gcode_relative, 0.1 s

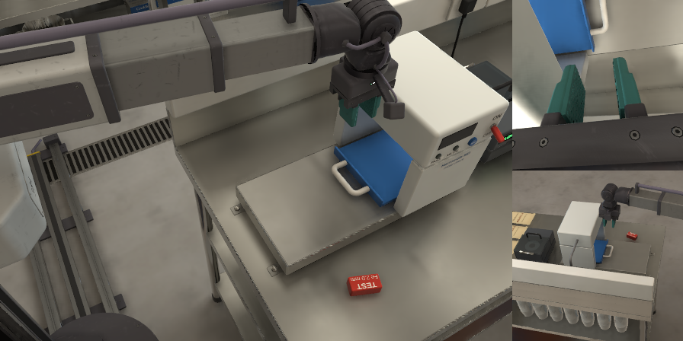R 689 -119 268, 7 0 -100, -100 0 -7, 32. Camera 246 -565 838, 30 56 -77, 88 -47 0

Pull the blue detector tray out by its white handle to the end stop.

G91 G1 X-0.1 Y-0.4 Z-1.5
